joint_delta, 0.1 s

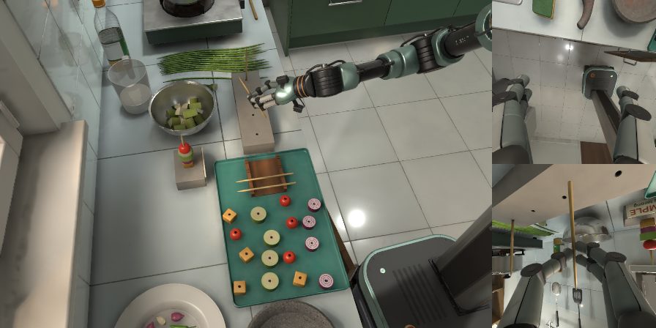R joints -6 38 105 -8 -54 -34, 562 -513 141, 73 -47 -50, 54 84 0, 1, tips 0 -9 145, 12 9 147, -12 9 147. L joints -21 136 122 -59 49 -61, 411 362 278, 0 0 -100, 0 -100 0, 126, tips 0 75 145, 12 -74 147, -12 -74 147. Torso joints 775. Base. Camera 768 300 1014, -12 -55 -82, -97 25 -3

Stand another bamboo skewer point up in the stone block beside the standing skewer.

R480485471345551620499t500505498i500496499m500495498 L500501500500500500500 B500500500
